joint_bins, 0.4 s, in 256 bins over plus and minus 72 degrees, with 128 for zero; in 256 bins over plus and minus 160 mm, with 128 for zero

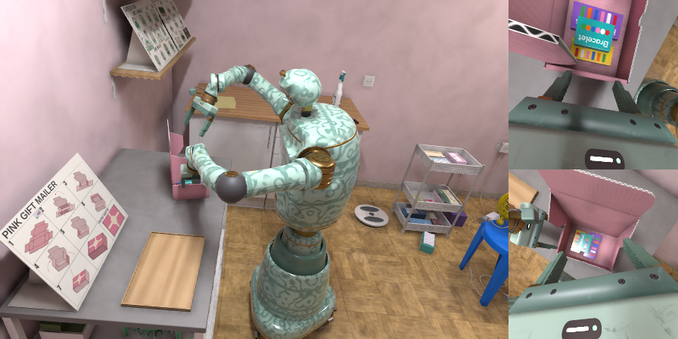R joints 129 48 -99 115 117 -80 51, 520 -145 262, 43 27 -86, 64 -77 8, 104. L joints 102 28 -100 100 112 -65 7, 505 13 82, 8 -43 -90, -99 -17 -1, 76. Torso joints 272. Base. Camera 420 1192 877, -11 -85 -51, -99 7 10

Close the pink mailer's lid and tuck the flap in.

130 96 131 76 155 100 96 255 128 128 128 128 128 128 128 176 128 128 128 128
